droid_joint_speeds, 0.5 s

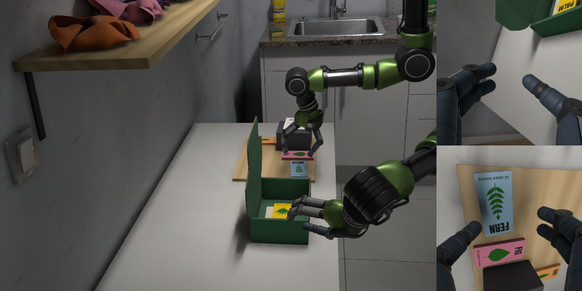R joints 13 -10 97 -4 -110 -6, 388 -299 89, 29 -7 -95, 95 -11 30, 66, tips 0 -42 145, 12 41 147, -12 41 147. L joints 35 5 86 33 -106 -62, 508 294 200, 59 -71 -39, -60 -6 -80, 31, tips 0 25 145, 12 -24 147, -12 -24 147. Torso joints 767. Base. Camera 719 1266 822, -4 -91 -40, -99 8 -8

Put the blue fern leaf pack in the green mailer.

[0.00, 0.04, -0.08, 0.01, -0.02, 0.01, 0.47, 0.000, 0.000, 0.000, 0.000, 0.000, 0.000, 0.000, 0.000, 0.000, 0.00, 0.00, 0.00, 0.00, 0.00, 0.00, 0.75, 0.000, 0.000, 0.000, 0.000, 0.000, 0.000, 0.000, 0.000, 0.000, 0.000, 0.000, 0.000, 0.000]
